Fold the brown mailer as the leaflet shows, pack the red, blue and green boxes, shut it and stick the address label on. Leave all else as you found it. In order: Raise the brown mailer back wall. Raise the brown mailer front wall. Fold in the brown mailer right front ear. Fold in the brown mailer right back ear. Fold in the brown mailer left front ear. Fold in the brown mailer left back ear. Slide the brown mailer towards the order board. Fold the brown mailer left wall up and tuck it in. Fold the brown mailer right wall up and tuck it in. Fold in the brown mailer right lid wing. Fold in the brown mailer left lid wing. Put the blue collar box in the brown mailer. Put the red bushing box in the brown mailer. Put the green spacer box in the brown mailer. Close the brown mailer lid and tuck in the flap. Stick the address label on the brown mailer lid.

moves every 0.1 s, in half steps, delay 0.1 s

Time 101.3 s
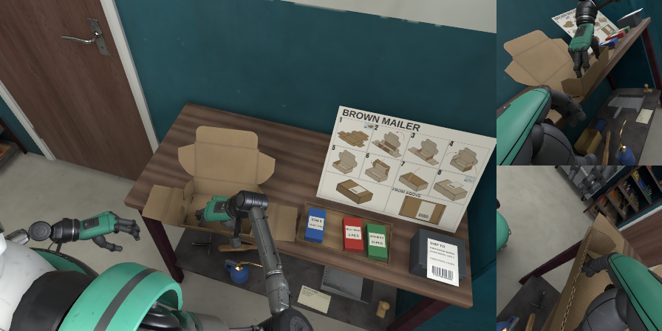C552 R477731373504599514403500524096t515488623i523605625m506607625r490540566l479539560e516673283 L413729360545589499421539453046t515484624i523423625m506423626r490460566l479460559e312676295

R488498487500510500500
R488498487500510500500
R488498487500508500500
R486500486500508500500
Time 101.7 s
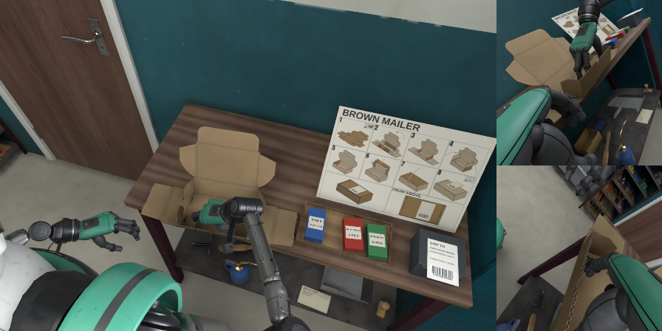C552 R475731370505599514405500530096t515488623i523605625m506607625r490540566l479539560e517673280 L413729360545589499421539453046t515484624i523423625m506423626r490460566l479460559e312675295

R485500488500508500500
R488500487500510500500e507496487
R490500492500508500500
R512500515500502500500
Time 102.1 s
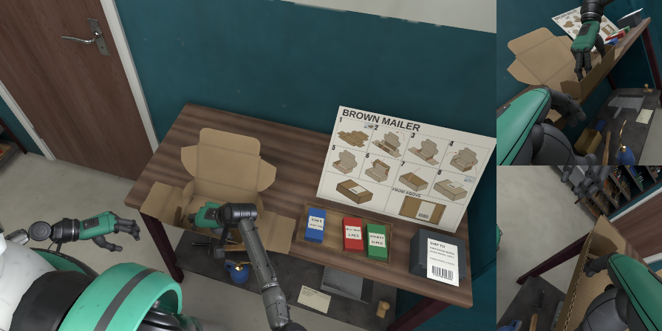C552 R472731368506599514407500536096t515488623i523605625m506607625r490540566l479539560e517673277 L413729360545589499421539453046t515484624i523423625m506423626r490460566l479460559e312676295

R531502543499494502500
R547502559499490502500
R545502559500490500500
R530498536
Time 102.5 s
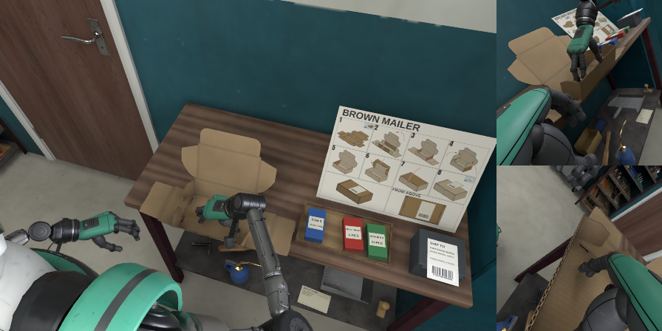C552 R478732376504599514405500532096t515488623i523605625m506607625r490540566l479539560e516673283 L413729360545589499421539453046t515484624i523423625m506423626r490460566l479460559e312676295

R510498514
hold
hold
R510506497502506501500 L499530515504502499500
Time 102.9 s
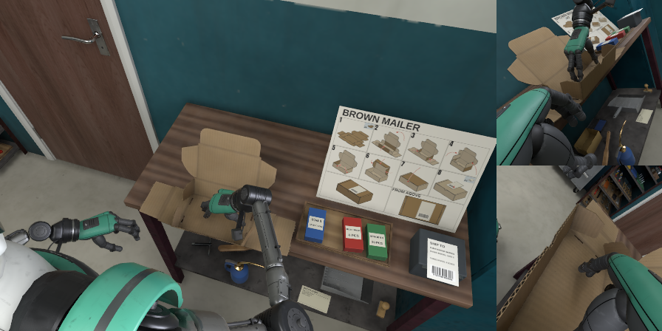C552 R481732379505599514405500531096t515488623i523605625m506607625r490540566l479539560e515673287 L413729359545589499421539453046t515484624i523423625m506423626r490460566l479460559e312676295

R518514496502512501500 L497560531510506497500
R520518497502514501500 L495576538512508496500
R513518498503510499500 L495576537512506496500
R507516498503506499500 L501586528517498493500
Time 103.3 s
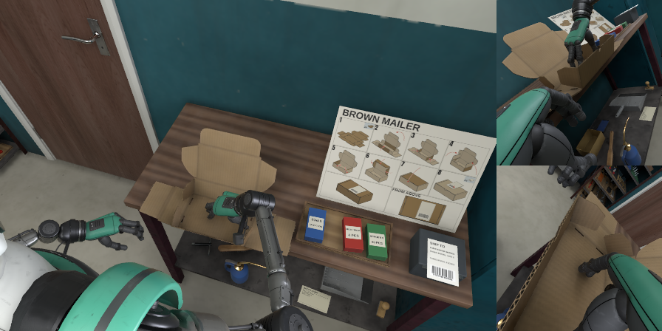C552 R484734379505599515407499537096t515488623i523605624m507607625r490540566l479539560e516673285 L412741365547588503420544459046t515484624i523423625m506423626r490460566l479460559e314678300

R505520498 L506596524520492490500
R505526498m499498501 L514584533518488492500
R504532499t501500500 L519554547515490495500
R504532499 L515508552
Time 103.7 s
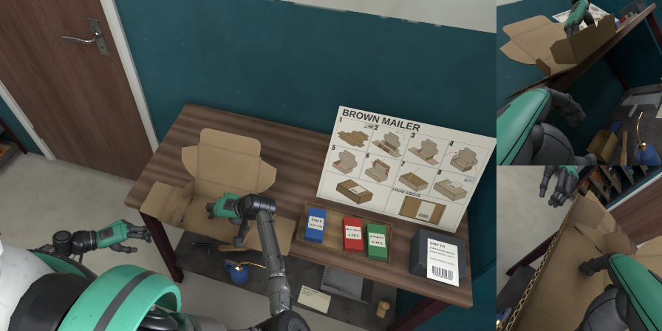C552 R484735379504598518408497539096t514488623i524606624m507608624r490540566l479539560e516674283 L414757372552584515425553460046t515484624i523423625m506423626r490460566l479460559e330688296

Rm499497501 L509470546
Rt502501501m498498502 L504442531501502503500
L503430516504506501500
Rm498498502 L509426510506510500500
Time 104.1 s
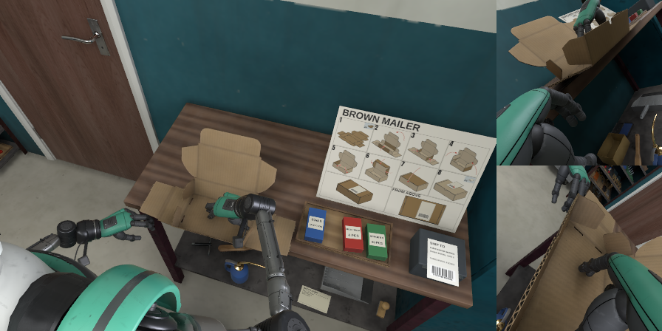C552 R484735379504598518408497539096t514487623i524606624m507607624r490540566l479539560e515674283 L416751379552584518425555462046t515484624i523423625m506423626r490460566l479460559e332689300

Rt503502501i501501500m498497502 L517428512511516500500
L522438521510526497500
L521448525506532494500
Rm498497503 L518456528503536491500
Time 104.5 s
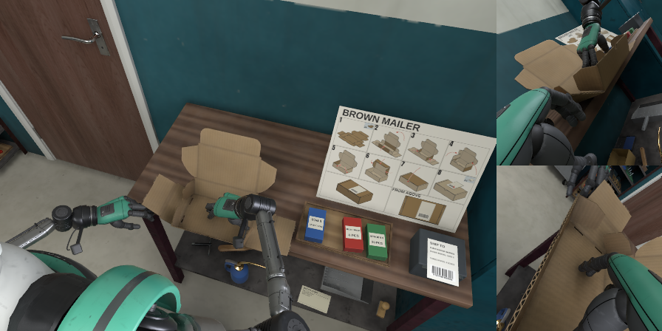C552 R484735379504598518408497539096t514487623i524606624m507607624r490540566l479539560e515674283 L419737381555582516422558476046t515484624i523423625m506423626r490460566l479460559e326687305

Rt504502501 L518462528501538490500
Rt504503501m497496503 L518466528501538492500
L520466528501536492500m501500499
L529466525499532491500
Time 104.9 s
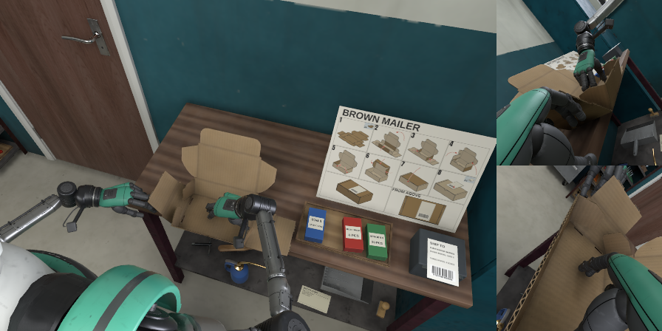C552 R484735379504598518408496538096t514487623i524606624m507607625r490540566l479539560e516674283 L422729385563578502422563498046t515484624i523423625m506423626r490460566l479460559e329687318

L543466522497528490500
L550466520498528493500m500499500
Rt504504502m497496502 L552466521498526493500
Ri500499500 L553468519498524493500
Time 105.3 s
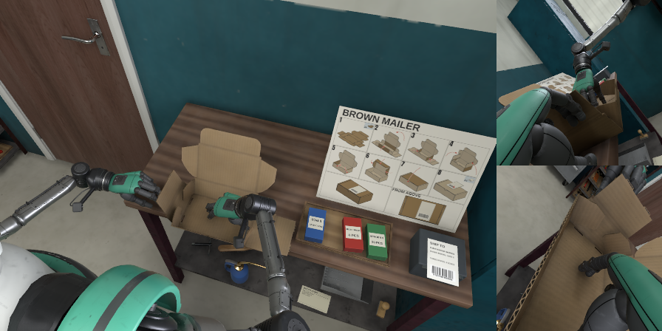C552 R484735379504598518408497538096t514487622i524606624m507607625r490540566l479539560e516674283 L431721388567574488427568513045t515484624i523423625m507423625r490460566l479460559e337687331

L555474513499520496500
Rt504504502m497495502 L557486506501512504500m499499501
Ri500497501 L560498498504504512500e524494523
Rt504505502m496495502 L555510494508498520500m499499501
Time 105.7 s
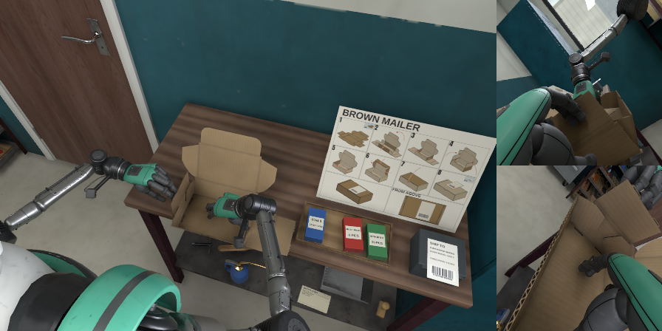C552 R484735379504598518408496538096t515487623i524606624m507607625r490540566l479539560e515674283 L441716389565573480430568522046t515484624i523423625m506423625r490460566l479460559e346686340

L546516497512496526500
Rt505505502i500497501 L530520500515494529500m500499500
L516522504517494529500i500499500
L507520505512494521500
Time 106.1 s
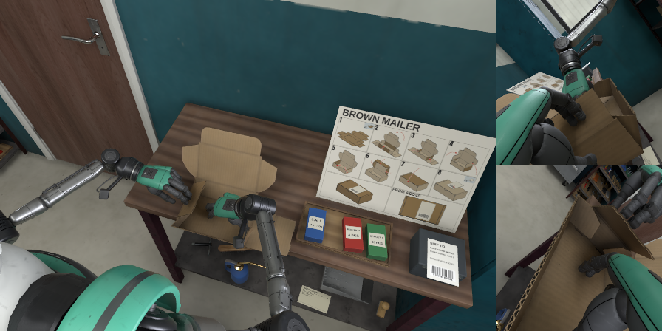C552 R484735379504598518408496538096t514487623i523605624m506607625r490540566l479539560e515674283 L448719388552585489419553525046t515484624i524422625m506422626r490460566l479460559e348684343

Rt505506502 L500512506506498513500m500501499
Ri500496501 L491492507i500504500
Rt506506502i500495501 L480474510499500502500i500505500
Ri500494502 L466462511499500502500i500505500
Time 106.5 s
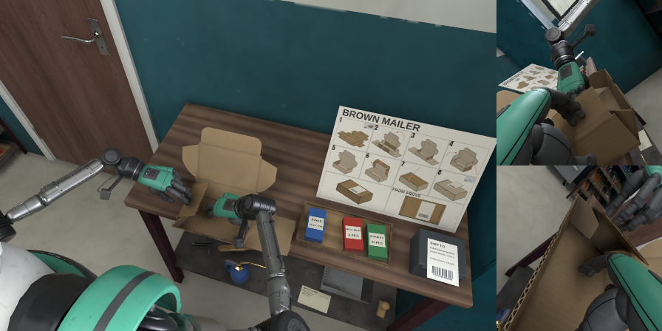C552 R484735379504598518408497538096t515487623i523605624m506607625r490540566l479539560e515674283 L447718388546589494415546526047t515484624i524421625m506423625r490460566l479460559e346683345

Ri500493502 L457460512502500507500i500503500
Rt505507502i499492502m499495502 L458454510505500517500
L461450507506500525500i500499500m501500501
Rt505508503i499490503 L476446502507500532500i500498500
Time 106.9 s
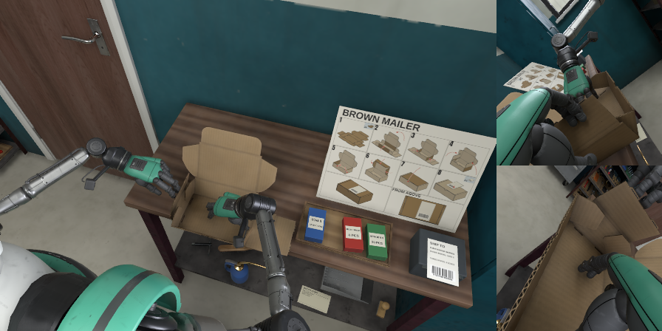C552 R484735379504598518408497538096t515486622i524605624m504606626r490540566l479539560e515674284 L439709390539592496412539527044t515484624i524425625m506423625r490460566l479460559e339680346

Ri498489503m501496501 L489452496507500532500
Ri498488504 L499470497505500521500
Ri498489503 L500490500503500510500
Rt504509502i498489502m502496501
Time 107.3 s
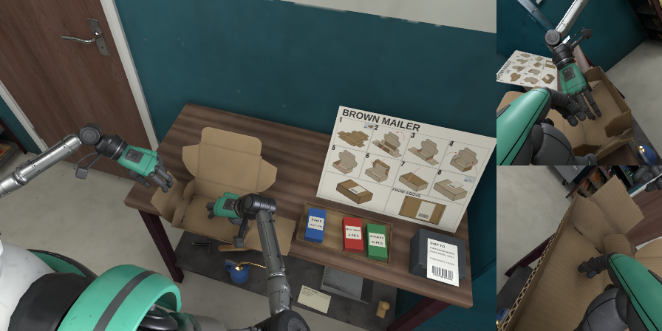C552 R484735379504598518408497538096t516486623i524604625m504606626r490540566l479539560e515674284 L435701389522597501406521528045t515484624i524423625m507423626r490460566l479460559e336674352

Rt504509503 L502502505
Rm503496501
Rt504510503
Ri498487503m504496501 L504502506
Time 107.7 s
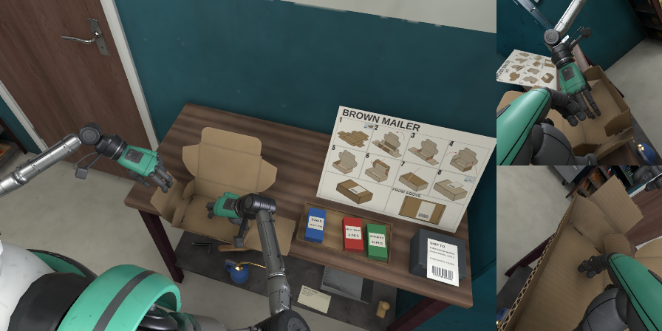C552 R484735379504598518408496538096t516487623i524604624m504606626r490540566l479539560e515674284 L435701389522598502406521529045t515484624i524423625m507423626r490460566l479460559e336674352

L506504508
Ri497487503
Rt503510503m504496501
Rt503511503
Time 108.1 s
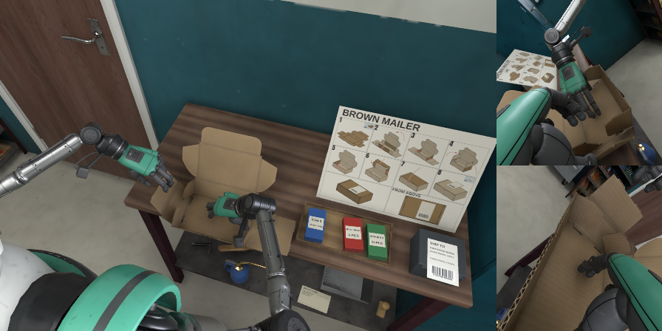C552 R484734379504598518408496539096t516487623i524604625m506606625r490540566l479539560e515674284 L435702390522598501406521529045t515484624i524423625m507423626r490460566l479460559e336674352

hold
R504532495
R504520495
R504502495t502511503m502497501
R504470495494504498500
R502436494493510502500
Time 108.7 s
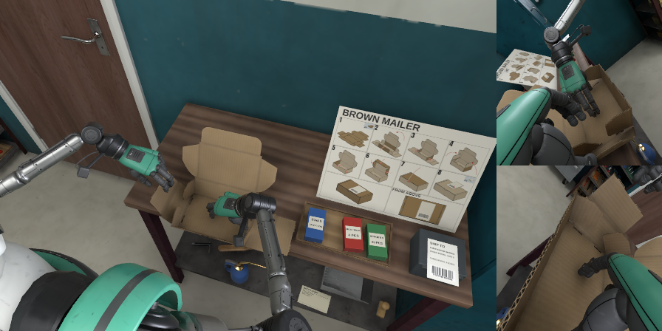C552 R484734379505599516408498539092t517493625i521597626m509604626r490540566l479539560e516674283 L436702390522598501406521528045t515484624i524423625m507423626r490460566l479460559e336674352

R501412496491516507500t499497499i502505499m498502499
R503412492488522510500t498492498i502512498m498503499
R509432493486528514500t498491497i502512497m498503499
R513460492485532518500
